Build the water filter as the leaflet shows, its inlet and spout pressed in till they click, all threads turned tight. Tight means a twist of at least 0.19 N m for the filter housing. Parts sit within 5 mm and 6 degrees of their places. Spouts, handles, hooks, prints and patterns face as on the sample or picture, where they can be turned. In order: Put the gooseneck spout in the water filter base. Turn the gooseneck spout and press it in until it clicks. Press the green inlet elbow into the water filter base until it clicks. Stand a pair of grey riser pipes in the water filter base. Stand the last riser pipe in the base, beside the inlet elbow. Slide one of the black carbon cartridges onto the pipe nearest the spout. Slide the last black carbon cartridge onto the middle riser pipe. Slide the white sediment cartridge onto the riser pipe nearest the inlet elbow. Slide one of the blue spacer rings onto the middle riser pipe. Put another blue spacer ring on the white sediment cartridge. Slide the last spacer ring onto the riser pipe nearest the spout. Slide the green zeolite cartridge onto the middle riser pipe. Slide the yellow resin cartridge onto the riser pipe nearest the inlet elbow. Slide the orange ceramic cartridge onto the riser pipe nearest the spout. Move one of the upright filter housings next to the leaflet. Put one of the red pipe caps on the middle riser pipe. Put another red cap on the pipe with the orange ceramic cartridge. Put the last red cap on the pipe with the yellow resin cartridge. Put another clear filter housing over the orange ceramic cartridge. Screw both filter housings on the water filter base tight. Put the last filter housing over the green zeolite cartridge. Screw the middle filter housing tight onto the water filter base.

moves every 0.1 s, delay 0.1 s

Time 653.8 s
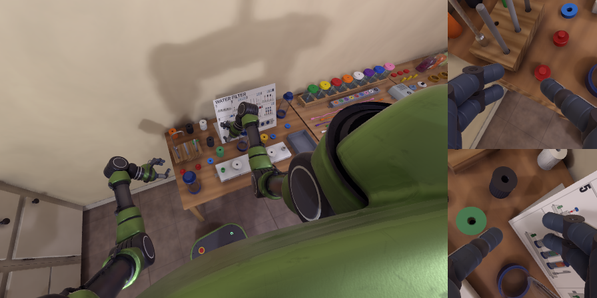C559 R505694391459579546523460589033t500476645i512525646m488525646e540650294 L426698340540567562570521432029t500523645i512477646m488477646e432651239

R535448486508517518500t500521492i500483495m500483495 L552451480514502479500t500482494i500514496m500514496
R537446484508517518500t500504499i500497499m500497499 L552451480513503479500t500496499i500504499m500504499
R538443483507517518500t500493503i500504502m500504502 L552451479512504479500t500507502i500496501m500496501
R539442482507517518500 L551451479511504480500t500512504i500492503m500492503
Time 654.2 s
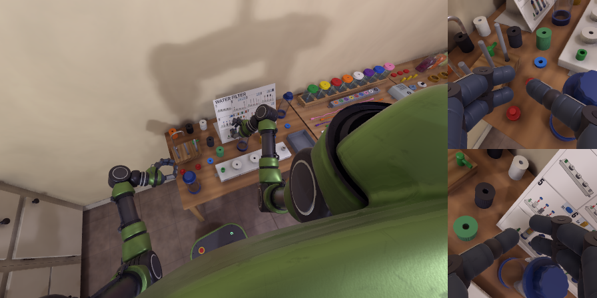C559 R516678388455566560547460579010t500488641i512515644m488515644e543653282 L443682335554547570573515434010t500513642i512485644m488485644e438653228

R539440481507517518500i500505502m500505502 L551450478511505480500
R539440480507517518500 L550451479511505480500
R539439480507516518500 L548453479510505480500
R540439480507515518500 L541459481509505483500
